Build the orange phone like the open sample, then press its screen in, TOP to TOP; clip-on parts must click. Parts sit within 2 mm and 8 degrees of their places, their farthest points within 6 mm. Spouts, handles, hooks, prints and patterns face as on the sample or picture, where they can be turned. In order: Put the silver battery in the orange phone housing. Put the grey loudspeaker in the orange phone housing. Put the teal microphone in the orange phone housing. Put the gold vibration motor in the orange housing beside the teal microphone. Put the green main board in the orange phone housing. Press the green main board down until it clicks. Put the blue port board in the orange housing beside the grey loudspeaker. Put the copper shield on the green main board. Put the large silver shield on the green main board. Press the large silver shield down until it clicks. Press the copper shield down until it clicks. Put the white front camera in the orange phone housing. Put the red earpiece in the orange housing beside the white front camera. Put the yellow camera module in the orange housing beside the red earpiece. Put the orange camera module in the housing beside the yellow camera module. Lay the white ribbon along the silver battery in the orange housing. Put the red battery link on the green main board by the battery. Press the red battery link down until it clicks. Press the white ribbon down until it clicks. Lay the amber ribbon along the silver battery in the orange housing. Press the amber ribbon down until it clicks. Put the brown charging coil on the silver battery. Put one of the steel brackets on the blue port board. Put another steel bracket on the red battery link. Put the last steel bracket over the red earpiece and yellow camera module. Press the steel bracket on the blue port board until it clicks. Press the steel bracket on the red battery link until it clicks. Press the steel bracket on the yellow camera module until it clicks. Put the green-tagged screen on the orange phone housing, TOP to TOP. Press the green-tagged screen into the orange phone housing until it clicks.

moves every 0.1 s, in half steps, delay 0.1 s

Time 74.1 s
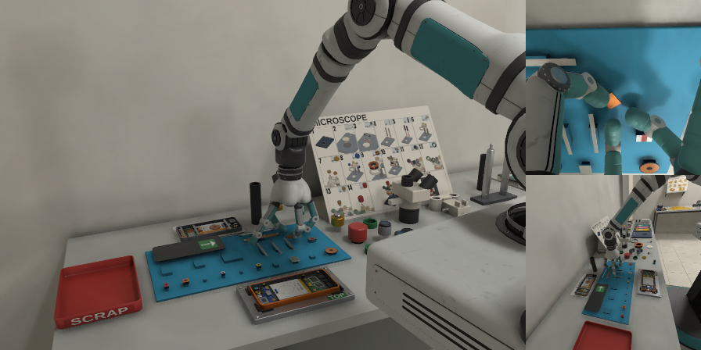C518 R513626504499600497581499442024t500480633i613464629m512516633r488516633l388463629e549496438

R501504498
R501510498501498503500
R501510498
R501506498500498500500
hold
R503500499
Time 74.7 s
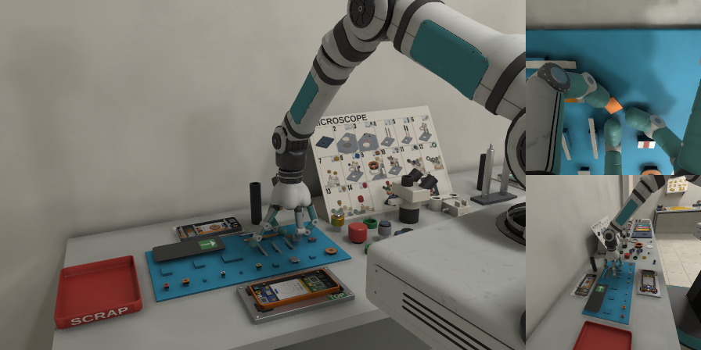C518 R512628504498600498582500443024t500480633i613464629m512516633r488516633l388463629e549497438

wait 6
Rm500501500
hold
hold
hold
hold
hold
Rt500504500m498497500r503497500
Rt500505500m497496500r503496500
Rt500505500r503496500
Rt500505500m497496500r503496500
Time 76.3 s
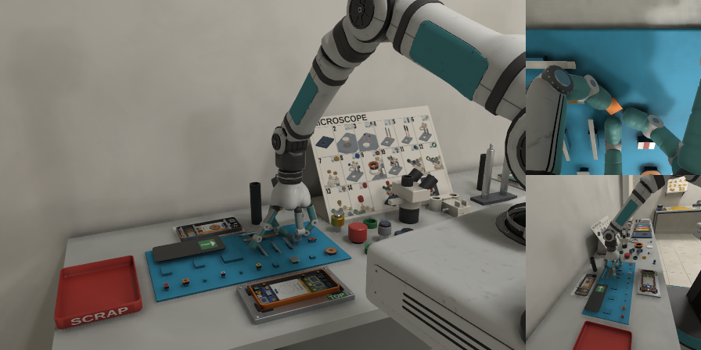C518 R512628504498600498582500443017t500484633i613464629m510514633r490513633l388463629e549497438

Rt500505500m497496500r503496500
Rt500501499m499499499r501499499
Rt500502497i496501503m499498497r501498497l504501503
Ri495501504m499498497l505502504
Rt500502498i495501504l506502505
